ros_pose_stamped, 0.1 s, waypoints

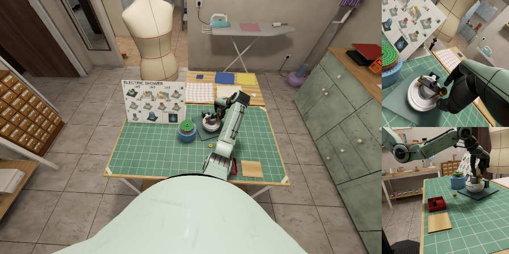R 739 -145 1013, -1 0 -100, 93 36 -1, 26, tips 20 25 149, 19 88 150, 8 52 90, -13 48 79. Camera 103 3 1750, 58 3 -81, 5 -100 0
pose: {position: {x: 0.7392, y: -0.1450, z: 1.0128}, orientation: {x: -0.565, y: -0.825, z: 0.002, w: 0.006}}
gripper: {position: 0.0257}
thumb: {thumb_x: 0.0196, thumb_y: 0.0253, thumb_z: 0.1486}
index: {index_x: 0.0194, index_y: 0.0878, index_z: 0.1505}
middle: {middle_x: 0.0078, middle_y: 0.0524, middle_z: 0.0896}
ring: {ring_x: -0.0133, ring_y: 0.0482, ring_z: 0.0794}

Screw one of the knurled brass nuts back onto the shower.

pose: {position: {x: 0.7473, y: -0.1452, z: 1.0043}, orientation: {x: -0.405, y: -0.914, z: 0.002, w: 0.003}}
gripper: {position: 0.0256}
thumb: {thumb_x: 0.0188, thumb_y: 0.0251, thumb_z: 0.1486}
index: {index_x: 0.0196, index_y: 0.0880, index_z: 0.1505}
middle: {middle_x: 0.0083, middle_y: 0.0529, middle_z: 0.0881}
ring: {ring_x: -0.0133, ring_y: 0.0484, ring_z: 0.0790}
